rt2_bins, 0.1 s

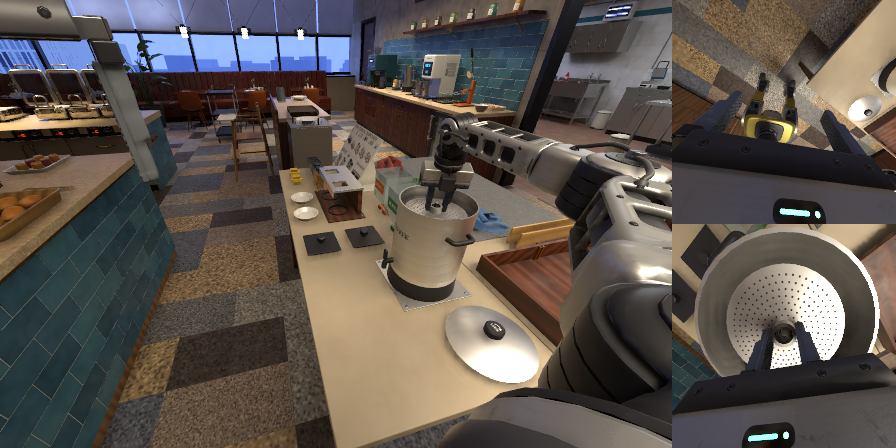R 414 -648 264, 11 -14 -98, -76 -65 0, 31. L 341 -2 532, 0 0 -100, 0 -100 0, 110. Base. Camera 109 -56 596, 65 -53 -54, -63 -78 0

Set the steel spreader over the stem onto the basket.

0 128 128 128 128 128 128 130 128 128 128 128 128 128 0 128 128 128
